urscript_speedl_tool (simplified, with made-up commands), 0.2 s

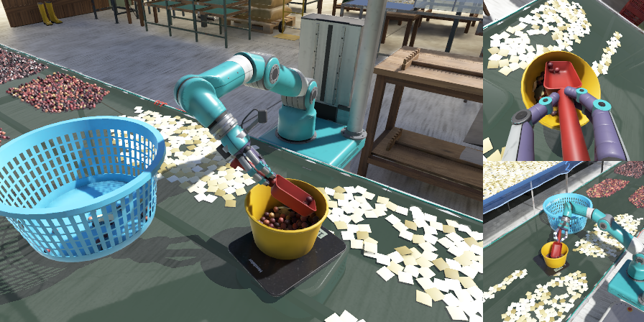R 50 440 610, 66 67 -33, -14 -32 -94, 10, tips 0 -12 121, 10 8 122, -10 16 122. Camera 608, -1 55 83, 100 2 0

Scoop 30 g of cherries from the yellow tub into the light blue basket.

speedl(in_tool([0.025, 0.010, -0.040, 0.09, -0.68, -0.04]), a=5)
rq_move(255)
set_thumb([0.000, 0.000, 0.000])
set_index([0.000, 0.000, 0.000])
set_middle([0.000, 0.000, 0.000])
